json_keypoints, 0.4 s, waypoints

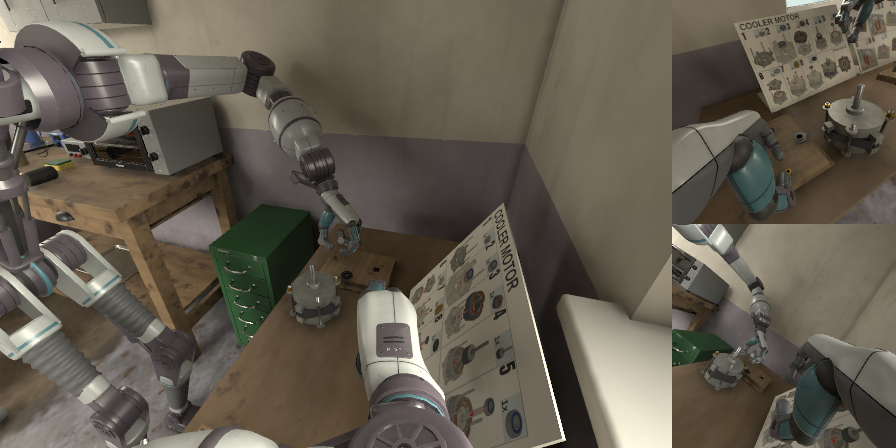R 771 -63 169, -9 56 -82, -14 81 57, 19, tips 24 31 133, 25 86 135, 8 54 93. L 597 295 40, -11 -32 -94, -97 25 3, 10, tips 24 -36 133, 26 -79 135, 8 -55 93. Base. Camera 811 -359 535, -27 82 -51, 96 28 -4
{"right": {"points": [782.1, -130.5, 267.8, 773.7, -79.2, 157.9, 768.2, -47.5, 180.1], "thumb": [24.4, 30.7, 133.4], "index": [25.4, 86.2, 135.1], "middle": [8.4, 54.2, 92.5]}, "left": {"points": [609.6, 333.5, 153.1, 582.0, 298.6, 40.7, 611.2, 291.2, 39.9], "thumb": [24.1, -36.5, 133.3], "index": [26.0, -79.4, 135.1], "middle": [8.3, -54.5, 92.6]}, "base": [0.0, 0.0, 0.000]}

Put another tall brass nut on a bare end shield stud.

{"right": {"points": [782.2, -130.8, 267.6, 773.8, -79.4, 157.7, 768.3, -47.7, 179.9], "thumb": [24.4, 30.1, 133.4], "index": [25.4, 86.2, 135.0], "middle": [8.4, 54.8, 92.7]}, "left": {"points": [600.2, 292.0, 150.4, 582.9, 296.9, 30.8, 611.0, 286.2, 30.1], "thumb": [24.2, -36.3, 133.4], "index": [26.7, -78.9, 135.1], "middle": [8.0, -54.7, 92.4]}, "base": [0.1, -0.1, 0.000]}
